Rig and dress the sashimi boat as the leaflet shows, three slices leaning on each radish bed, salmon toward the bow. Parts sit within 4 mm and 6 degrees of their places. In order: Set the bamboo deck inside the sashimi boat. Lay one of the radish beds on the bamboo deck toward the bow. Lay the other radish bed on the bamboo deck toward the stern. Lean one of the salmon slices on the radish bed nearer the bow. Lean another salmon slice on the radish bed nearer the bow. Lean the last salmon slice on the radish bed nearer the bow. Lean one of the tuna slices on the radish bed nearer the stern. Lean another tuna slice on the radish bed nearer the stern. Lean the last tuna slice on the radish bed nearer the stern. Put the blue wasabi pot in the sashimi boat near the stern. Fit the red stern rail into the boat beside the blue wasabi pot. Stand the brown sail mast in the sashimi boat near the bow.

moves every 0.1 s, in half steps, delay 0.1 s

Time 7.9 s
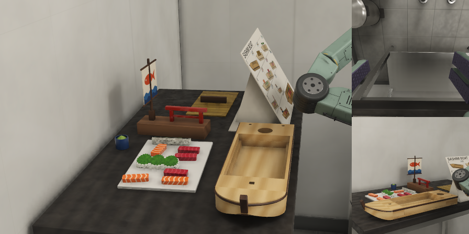C520 R657639671500600500477500403120e593620623

hold
R500494500
R500480500e500480500
R500464500e500464500
R500456500e500456500
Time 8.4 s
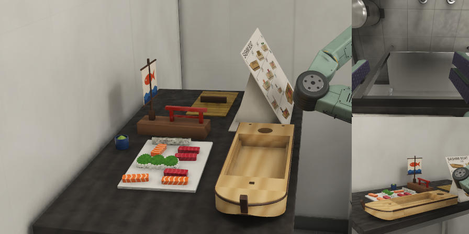C520 R657635671500600500477500403120e593618623

R500458500e500458500
R500466500e498462500
R500482500
hold
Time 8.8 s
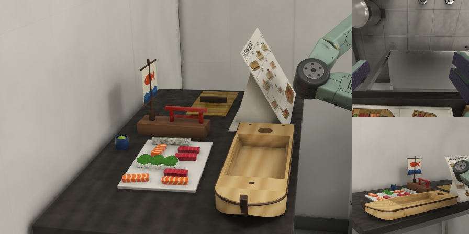C520 R657627671500600500477500403120e593609623

hold
hold
hold
R491492493502502500500e496486476
R477486484502504500500e492472446
